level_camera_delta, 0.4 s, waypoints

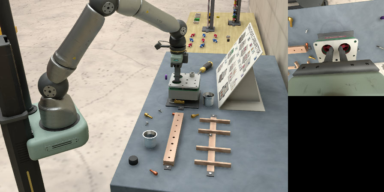R 125 641 1378, 0 100 0, 20 0 98, 19. Base. Camera 746, -2 47 88, 100 4 0

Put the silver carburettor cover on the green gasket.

R500510500500500500490 B500500500
